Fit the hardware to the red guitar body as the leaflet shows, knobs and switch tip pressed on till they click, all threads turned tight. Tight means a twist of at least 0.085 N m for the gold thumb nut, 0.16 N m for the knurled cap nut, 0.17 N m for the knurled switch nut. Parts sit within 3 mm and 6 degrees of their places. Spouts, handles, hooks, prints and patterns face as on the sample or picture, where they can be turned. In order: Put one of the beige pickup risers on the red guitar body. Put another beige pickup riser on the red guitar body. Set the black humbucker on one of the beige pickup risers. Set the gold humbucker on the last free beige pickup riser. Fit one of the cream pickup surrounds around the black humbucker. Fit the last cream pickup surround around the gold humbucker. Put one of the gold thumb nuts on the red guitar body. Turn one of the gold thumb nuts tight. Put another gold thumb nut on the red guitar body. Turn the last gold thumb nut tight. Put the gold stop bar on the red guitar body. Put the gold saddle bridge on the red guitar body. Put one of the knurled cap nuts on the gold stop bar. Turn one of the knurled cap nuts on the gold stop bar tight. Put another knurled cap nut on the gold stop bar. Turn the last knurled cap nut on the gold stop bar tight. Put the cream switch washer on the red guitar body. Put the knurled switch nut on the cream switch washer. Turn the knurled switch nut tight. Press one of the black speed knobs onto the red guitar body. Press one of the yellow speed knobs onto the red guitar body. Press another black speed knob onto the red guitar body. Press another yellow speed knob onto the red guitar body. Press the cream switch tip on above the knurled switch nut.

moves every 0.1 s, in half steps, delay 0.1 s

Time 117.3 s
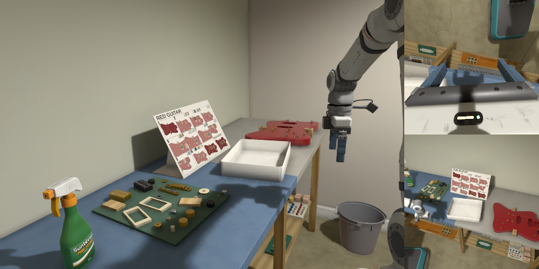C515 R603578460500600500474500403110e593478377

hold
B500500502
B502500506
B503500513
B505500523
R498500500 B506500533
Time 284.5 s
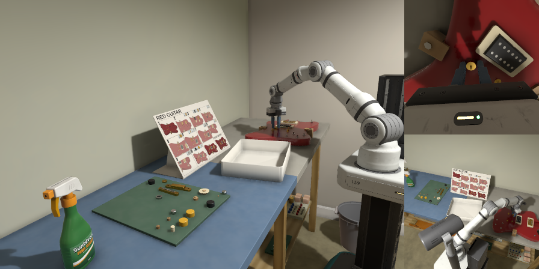C515 R612610677500600500599500517025e643519596

hold
R502500500500504500500
R502500500500538500494
R502500500500582500500
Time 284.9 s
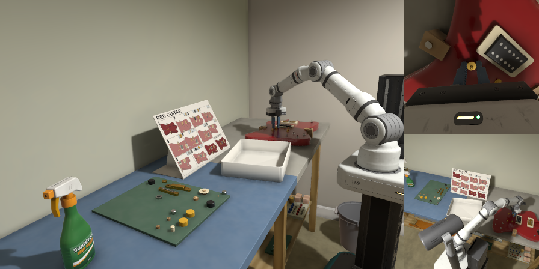C515 R611610677500600500599500516020e643519596

R502500500500612500500
R502500500500620500500
R502500500500622500500
R502500500500622498500
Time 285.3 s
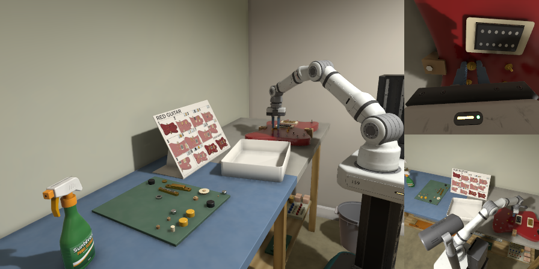C515 R611611677500600500588500452020e643519596

R502500500500622500500
R500500500500462500500
hold
R498500498500426500500
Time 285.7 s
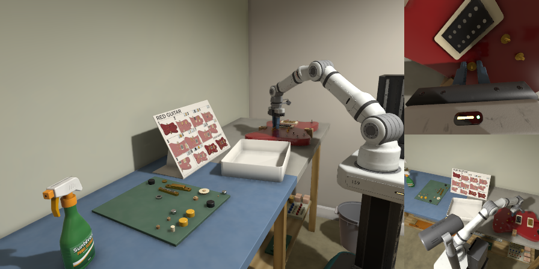C515 R612611677500600500547500412020e643519595

hold
R500500498
R500500498500516500500
R498500498500550500500
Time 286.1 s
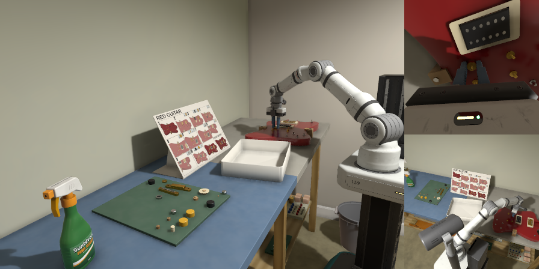C515 R612611677500600500573500432020e643519595

R498500498500578500500
R498500498500588500500
R498500498500574500500
R498500498500544500500
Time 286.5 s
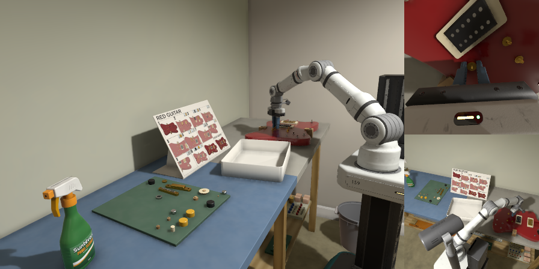C515 R612611677500600500537500407020e643519595

hold
hold
hold
R500500500500502500510
